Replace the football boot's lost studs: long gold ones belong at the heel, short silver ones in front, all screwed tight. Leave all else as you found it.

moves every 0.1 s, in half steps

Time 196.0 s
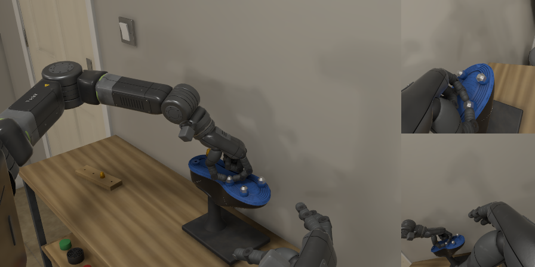C525 R521611387456522587584475549096t515488623i521606624m504606625r487607622l472604602e475655292 L509649486499600501401499512004t518467606i519440607m506456563r490459557l478459551e413594517

L502498499499582498500i500504499
L502498499499584498500t500496498r499499499
Re500502500 L501498497499586498500r499499499e536536494
L501498497498596501500t500495498i501505498
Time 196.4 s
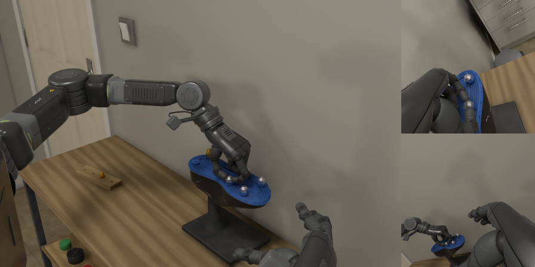C525 R521611387456522587584475549096t515488623i521606624m504606625r487607622l472604602e475655292 L510649486500600501424499565004t518467606i518440607m506455563r490458556l478458551e416599516

L501498497498606501500r500499499
L501498496498600501500
L499498496498584501500t500496498i501504498
L499498496498554501500r500499500
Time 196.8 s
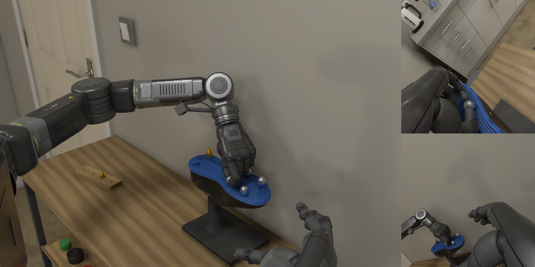C525 R521611387456522587584475549096t515488623i521606624m504606625r487607622l472604602e475655292 L510649486500600500477500597004t518467606i518440607m506455563r490457556l478458551e430603511

hold
hold
hold
hold
L497498499500498500500t500497499i500503499
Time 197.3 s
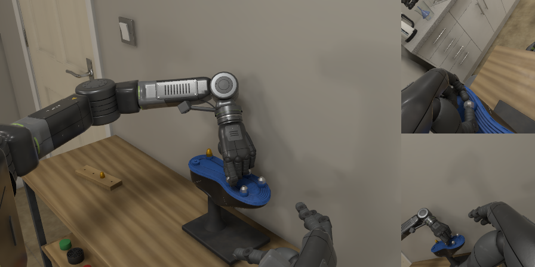C525 R521611387456522587584475549096t515488623i521606624m504606625r487607622l472604602e475655292 L510649485500600500482500598004t518467606i519440607m506455563r490457556l478458551e433604510

L497498499502494499500t500499500i500501500
L497494499500486500500t500501500i500499500
L498492501500472500500t500502500i500498500
L498494501500438500500t500503501i500497500
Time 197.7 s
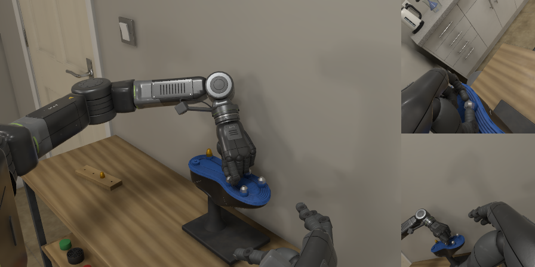C525 R521611387456522587584475549096t515488623i521606624m504606625r487607622l472604602e475655292 L510649486500600500467500594006t518468606i518438607m506455563r490457556l478458551e430604511

L498496501502406499500t500503500i500497500
L496496501499396498500m500501504r500502503l501502502e419482529
L496496501499400498500i499498500m500500506r500503504l500501503
L497496499499406498500t500501500m500500506r500502507l501502506
